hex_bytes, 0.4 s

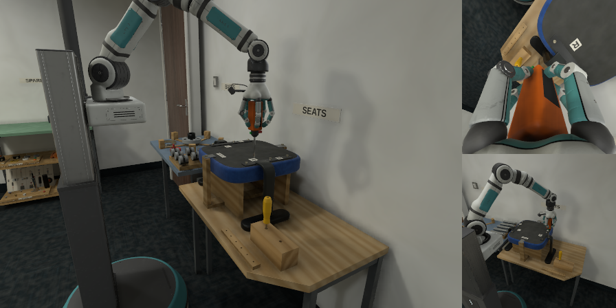R 95 169 940, 0 100 0, 95 0 32, 39, tips 0 -29 146, 26 -9 146, 15 21 145, -17 23 145, -25 -8 145. Base. Camera 608, 0 30 96, 100 -1 0

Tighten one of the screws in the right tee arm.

ADD7CB91F800800800D81800800800800800800800800800800800800800800800800800800
